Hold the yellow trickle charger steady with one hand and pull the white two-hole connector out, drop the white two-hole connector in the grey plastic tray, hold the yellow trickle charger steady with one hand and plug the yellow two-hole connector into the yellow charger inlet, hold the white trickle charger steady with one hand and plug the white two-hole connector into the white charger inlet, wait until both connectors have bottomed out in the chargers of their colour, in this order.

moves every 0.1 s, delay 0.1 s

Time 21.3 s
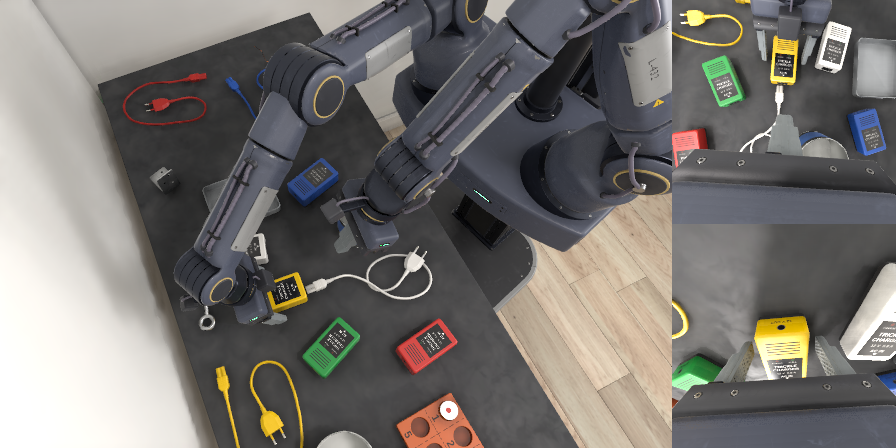C565 R470726315532594513463500593080e489632364 L501695328464592488463498593000e563577357

L484543492498499493500
L485542491497499493513
L488533493497499495500
L492521496498499497500
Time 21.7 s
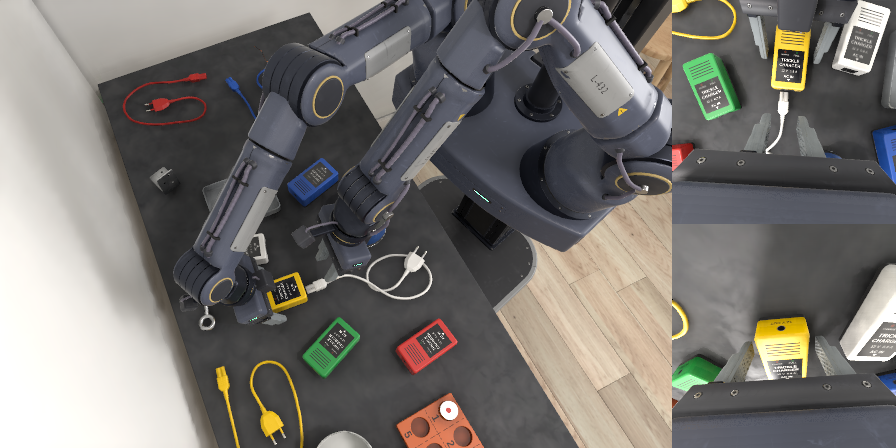C565 R470726315532594513463500593080e489632364 L494712324474595484462505592034e547592360

L497509498
hold
L501499500
hold
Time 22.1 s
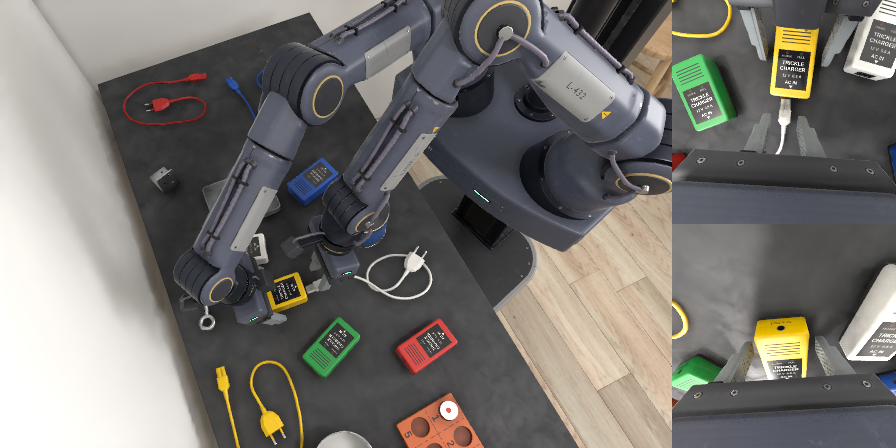C565 R470726315532594513463500593080e489632364 L491718323477596482461508592034e543598361

L501500501
L501506500
L500513500
L501515500
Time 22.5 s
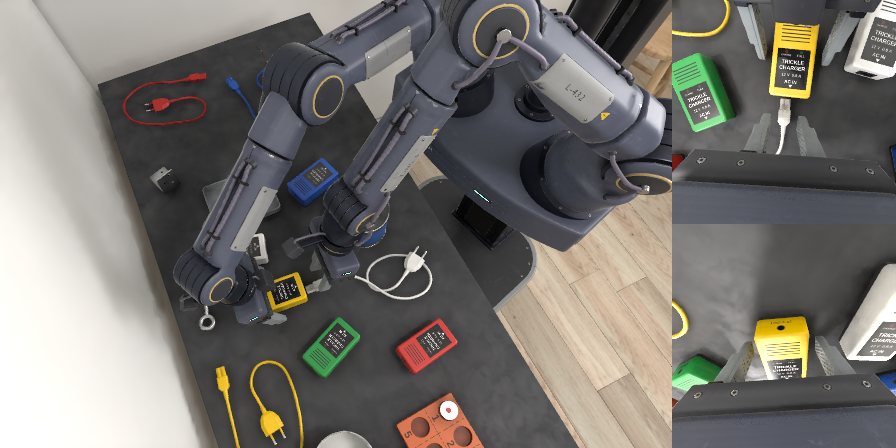C565 R470726315532594513463500593080e489632364 L491720323477596482461508592034e542599361

L502515500
L502513500500500500500
L502512500
hold
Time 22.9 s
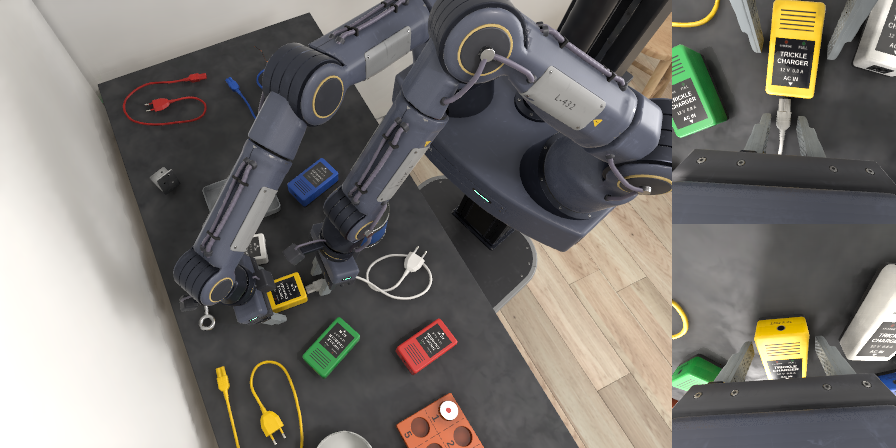C565 R470726315532594513463500593080e489632364 L491726323477596482461508592034e539603359

L501501500
hold
hold
L501500500500500500466
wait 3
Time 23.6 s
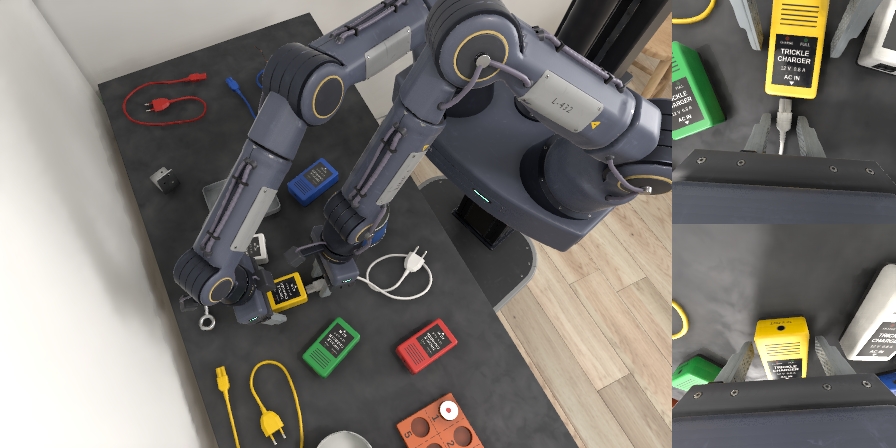C565 R470726315532594513463500593080e489632364 L492728323477596482461508592033e538604358

hold
hold
R501494501 L501494501
R501486501 L501485501
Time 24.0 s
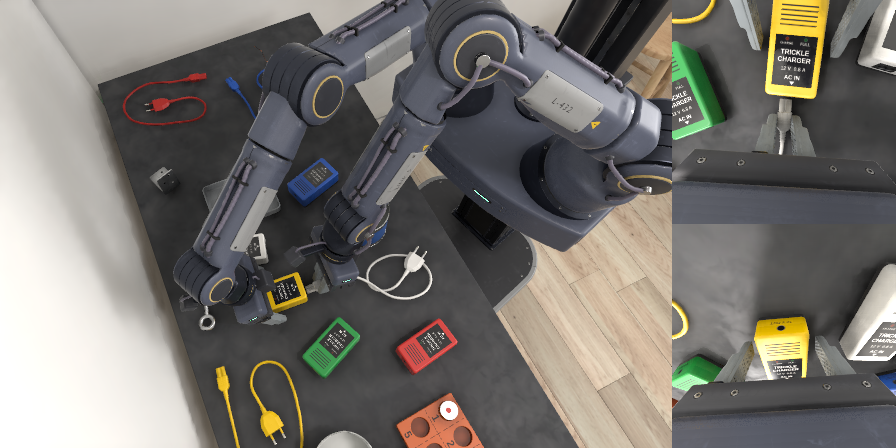C565 R470726315532594513463500593080e489632364 L492727323477596482461508592018e538605358

R499476508 L502471501
R496471521 L504458501501500502500e520473508
R492473536 L507450504501500503500e527466507
R490482547 L509446505501500504500e532463506
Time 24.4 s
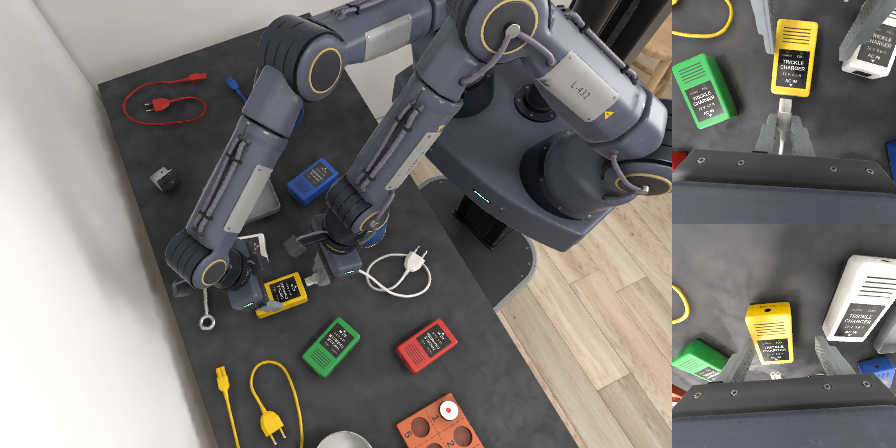C565 R468716321532594513463500593080e488623368 L492714323475595483461506592018e544597361

R489489552 L510445505501500505500e535464506
R488492554 L511446505501501505500
R488492554 L511445505501501505500
R487492553 L511445505501500505500
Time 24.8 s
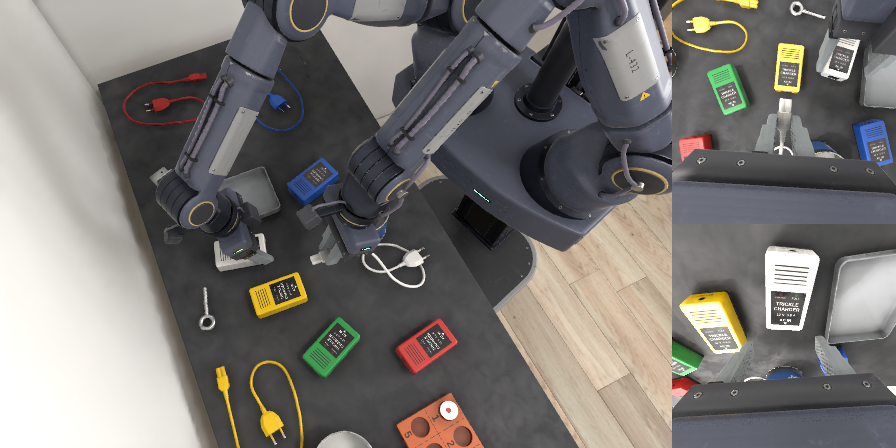C565 R463712342532594512463500593080e484609381 L496691325468593485462502592018e559581363

R488492552 L510446505501500505500
R488492554 L510444505501500505500
R488492553 L511445505501500504500e542484507
R488492552 L510446505501500505500e540487506
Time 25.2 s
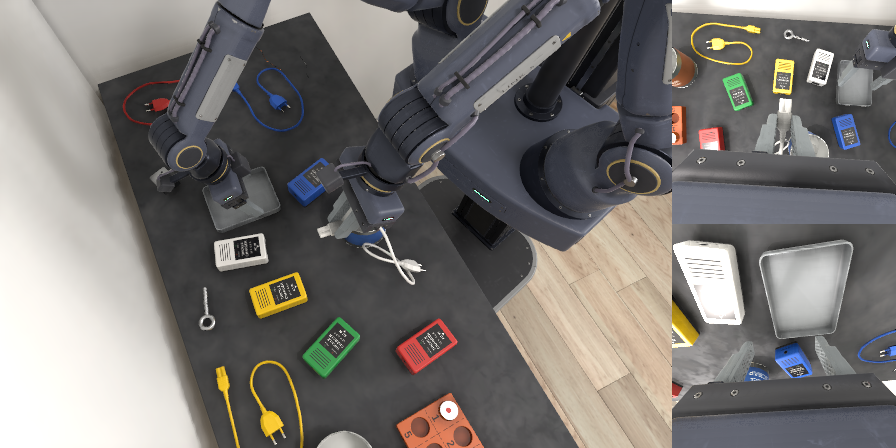C565 R457709365532594512463500593080e481601394 L500668328461591486462498592018e578570366

R488492553 L510445506501501505500e540489503
R488492552 L510445506501501505500e539490500
R488492553 L510445505501500505500e537493498
R489492552 L510445504501500505500e534495497
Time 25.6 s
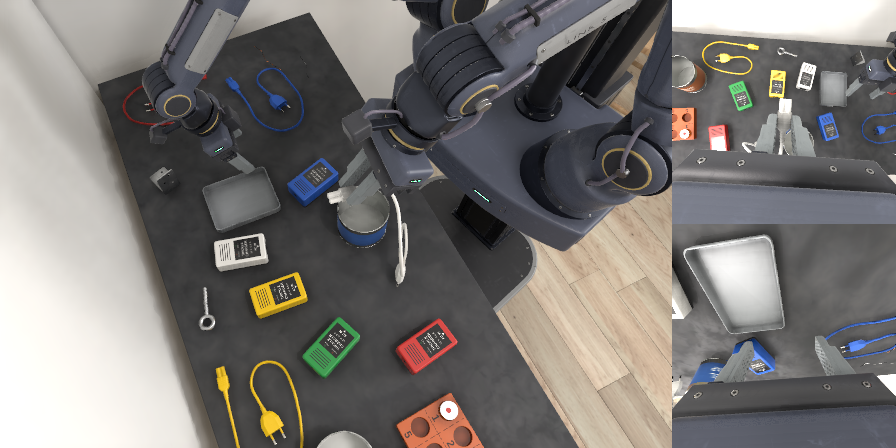C565 R451706387532594512463500593080e480595407 L504644330454588488463493593018e596565367

R489492553 L510445505501500505500e532497496
R488491554 L509443507502500505500e529498496
R488492551 L506445511502501505500e521499497
R489493548 L502446515502501505500
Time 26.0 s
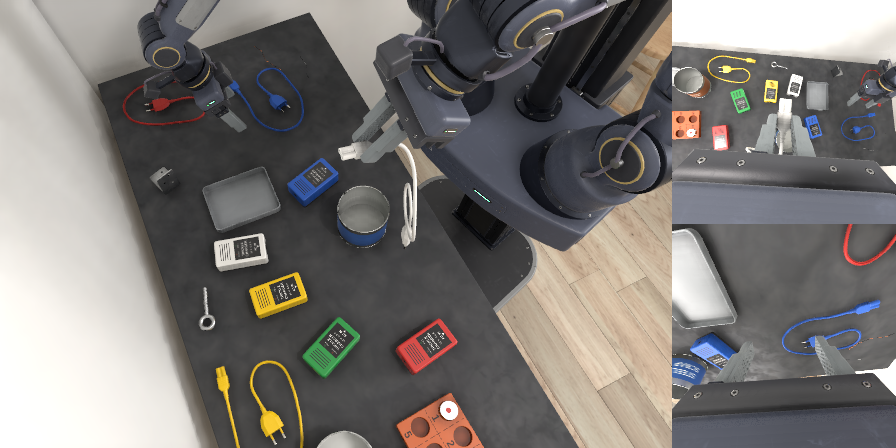C565 R446702410532594512463500593080e480593418 L508621333448585490464488592018e611563366

R491493541 L496449521503501505500
R494495531 L490452528505501504500
R497497517 L483462534505501503500
R499498507 L476472540506502503500
